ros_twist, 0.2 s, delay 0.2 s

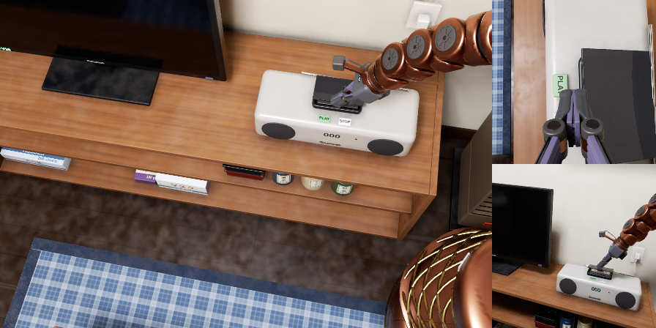R 640 109 179, 38 37 -85, 71 -71 0, 0. Camera 186 600 1329, 35 -18 -92, -56 -83 -5

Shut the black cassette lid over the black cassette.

twist: {linear: {x: 0.000, y: 0.002, z: -0.048}, angular: {x: 0.00, y: 0.00, z: 0.00}}
gripper: {position: 0.000}
